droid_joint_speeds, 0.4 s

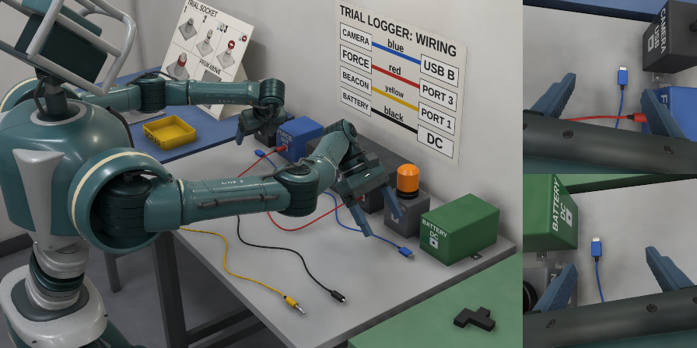R joints 80 16 -89 55 -129 103 120, 609 -240 77, 9 -60 -80, -99 -15 0, 88. L joints 78 20 -82 58 -134 105 116, 608 274 86, 8 59 -80, 99 -14 0, 84. Torso joints 405. Base. Camera -324 -1304 1006, 45 75 -49, 84 -54 -6

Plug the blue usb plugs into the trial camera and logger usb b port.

[-0.09, -0.15, 0.01, -0.37, 0.01, -0.01, 0.15, 0.20, -0.09, -0.18, 0.01, -0.39, -0.01, -0.04, 0.18, 0.23, 0.000, 0.000, 0.000, 0.000]
